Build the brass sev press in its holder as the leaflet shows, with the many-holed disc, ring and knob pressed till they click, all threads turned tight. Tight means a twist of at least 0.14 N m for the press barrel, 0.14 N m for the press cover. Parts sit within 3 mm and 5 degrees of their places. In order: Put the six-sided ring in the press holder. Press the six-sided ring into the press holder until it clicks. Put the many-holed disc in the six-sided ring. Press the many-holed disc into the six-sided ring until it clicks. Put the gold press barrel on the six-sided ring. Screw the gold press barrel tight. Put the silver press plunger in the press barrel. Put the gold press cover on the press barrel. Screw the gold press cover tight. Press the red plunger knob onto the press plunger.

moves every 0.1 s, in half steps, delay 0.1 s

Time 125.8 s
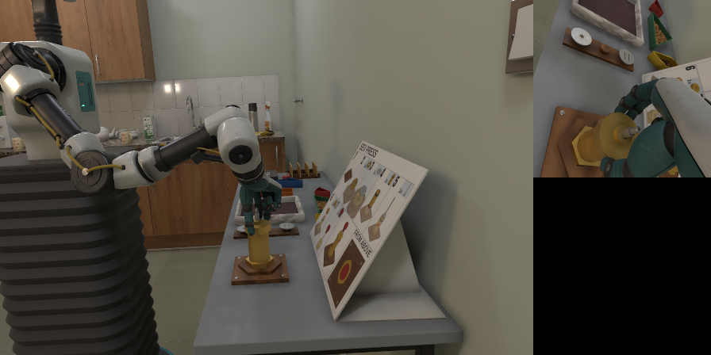C512 R489564444499600500544501590051t515513624i524578625m506580625r490540561l480539555e407531441

R499498501499608499500r500501497l500500498
R499498501499608499500
R499496501500606500500l500501498
R499496501499606501500
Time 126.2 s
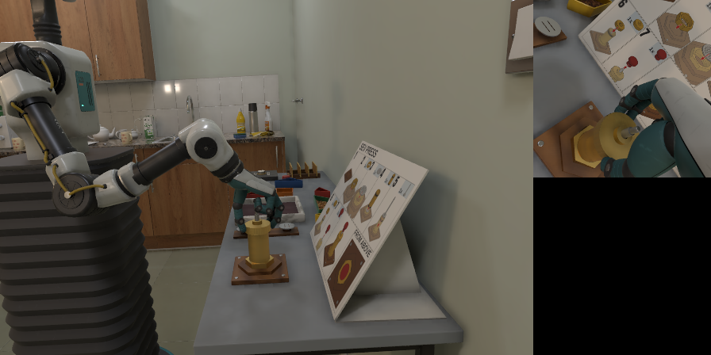C512 R490564444500600500592500540051t515513624i524579625m507580625r491540558l479539553e394543448

R497496500499610501500r499501499
R497496500497610503500
R499498501497612503500
R497498503497610503500r500501499l500501499
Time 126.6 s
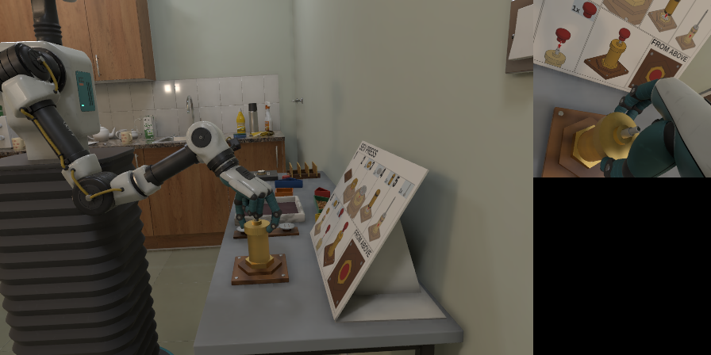C512 R490564444500600502587501451051t515513624i524579625m507580625r490541557l479540552e395546468

R497496503497610503500
R497496503499612501500
R497496503499610501500
R496496501499586501500
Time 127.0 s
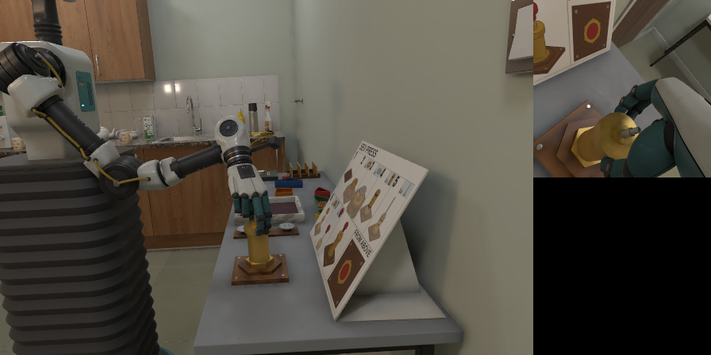C512 R490565444501600501523501403051t515513624i524579625m507580625r490542556l478541551e407538478

R496496501499540501500
R496494501500510500500
hold
hold
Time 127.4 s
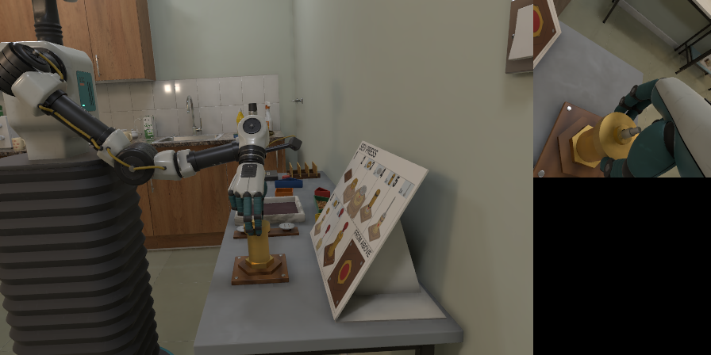C512 R489565444500600500484500401051t515513624i524579625m507579625r490542556l478541551e414531478

hold
R499496501t501514498i499492499m499494499r500501500
R499496501500502500500t500505500i500497500m500498500
Rt500499500i500501500m500501500r500499500
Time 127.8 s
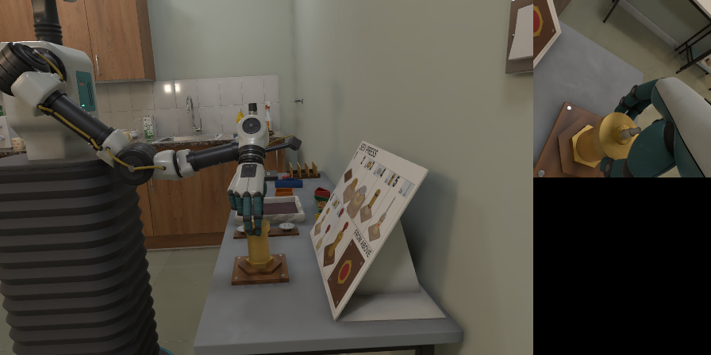C512 R489565444500600500484500401051t515513624i524579625m506580625r490542556l478541551e414531478

R497496503500494500500t500497500i500503500m500503500r500499500
R497496503500462500500t500496500i500505500m500505500
R497498503500426500500t499496500i500506500m500505500r500500503l500500503
R499498501500404500500t499498500m500503500r500499503l500499503
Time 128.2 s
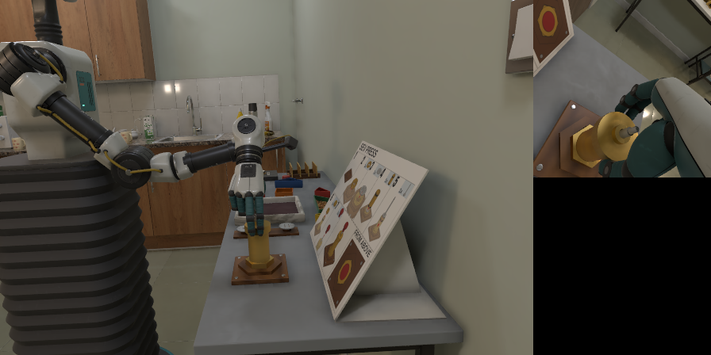C512 R489565444500600501503501400059t516509624i524583626m506584625r490542556l478541551e412533478

R499496501500394500500i500502500r500499507l501498506
R499496501499390499500l500499503
R499496501500390497500
R500496503501388499500r500500502l500500502
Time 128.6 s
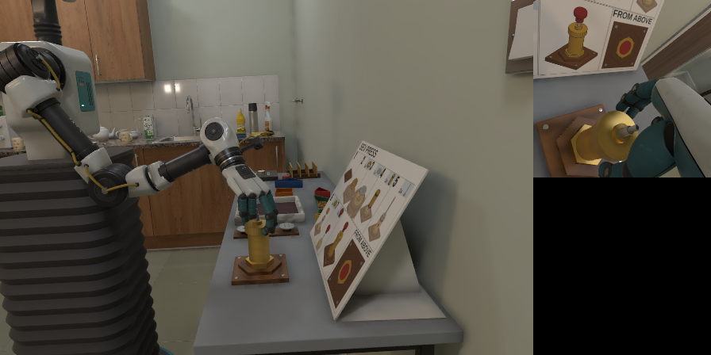C512 R489565444499600500573501432063t515508624i524586626m506585625r490540563l478540556e399543474

R500496503500390500500t500501500r500500502
R499496504500390500500r500500502
R499496504503390500500l500500502
R497496503503390500500
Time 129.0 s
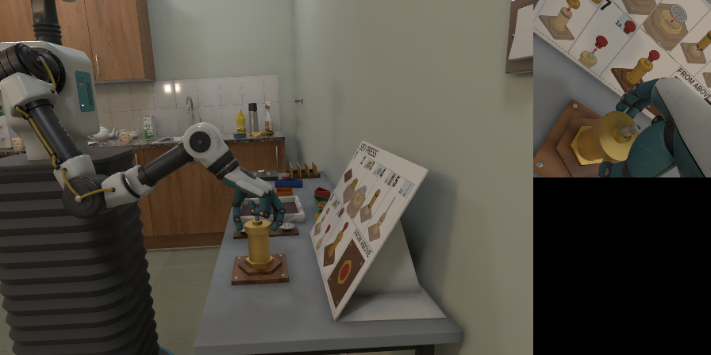C512 R489565444499600499600501508062t515508624i524586626m506585625r490540565l478540558e393545457

R499496501503390500500
R499496501503390500500
R499494501503390500500l501499500
R497494503501396501500
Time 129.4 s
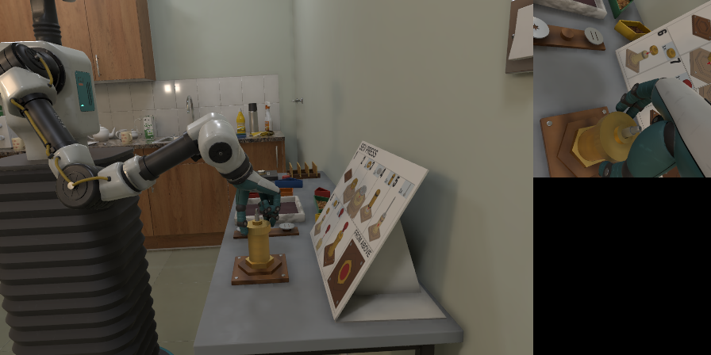C512 R490565444500600499561501579062t515508624i524586626m506585625r490540566l478540559e400537442

R497494503501402501500
R497494503501432501500
R497494503501472501500
R496494501500494500500
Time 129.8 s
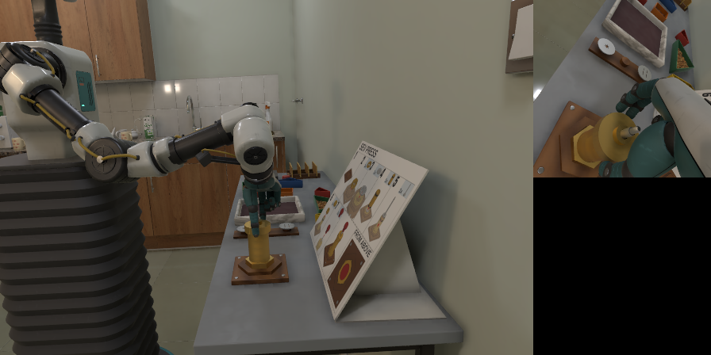C512 R490565444500600500507500600062t515508624i524586626m506585625r490540566l479539559e416524444

hold
Rt500503500i499498500m500498500
Rt500505500i499489500m500490500
Rt500505500i500490500m500495500
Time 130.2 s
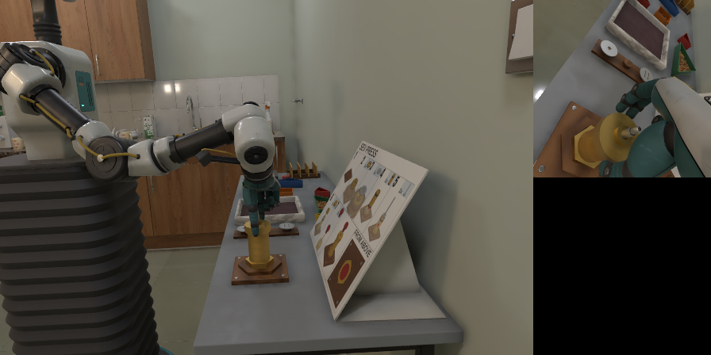C512 R489564444500600500506500600060t515510624i524585626m506584625r490540566l479539559e417523444

Rt500505500i500495500m500495500
Ri500500499m500499500
Rt501512499i499497499m500496499r500500498l500501498
Rt501518498i499493499m500493498r500500497l501500497
R497498503500526500500t501518498i499492499m500492498l501500497
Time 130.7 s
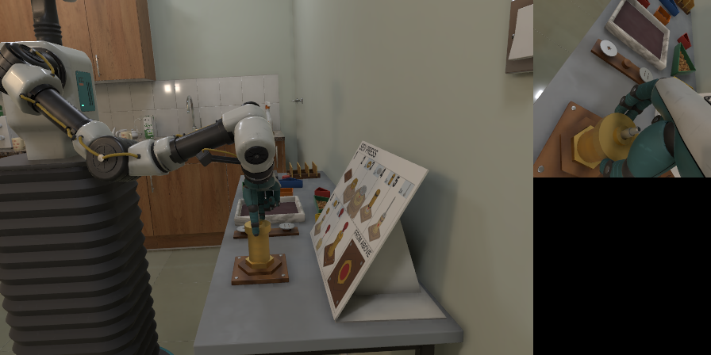C512 R489564444500600500506500600053t515512624i524580625m506580625r490540565l479539559e417523444

R499498501500564500500t501518498i499490499m500490498r500500497l501500497
R497496500500590500500r500500497
R497498503500604500500l500500498
R499498501499610499500r500500497l500500498
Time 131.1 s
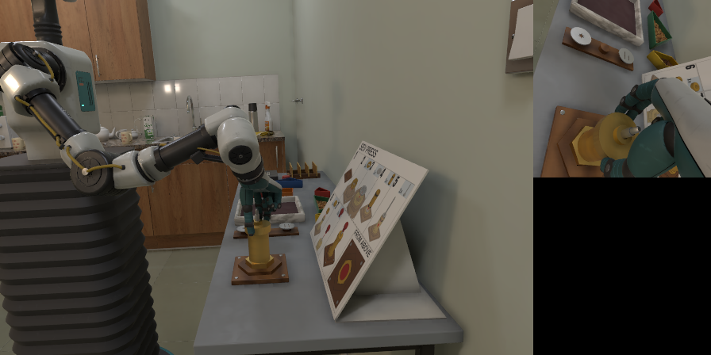C512 R489565444499600499544501590051t515513624i524579625m507579625r491540561l479539555e407531441

R499498501499610499500
R499498501500608500500r500501497l500501498
R499498501500608500500
R497498500499608499500
